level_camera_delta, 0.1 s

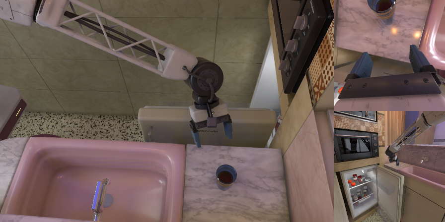R 78 786 402, 15 81 -57, -97 0 -26, 84. Camera 1011, -6 84 53, 100 7 0

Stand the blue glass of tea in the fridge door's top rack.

R504504482499500500494
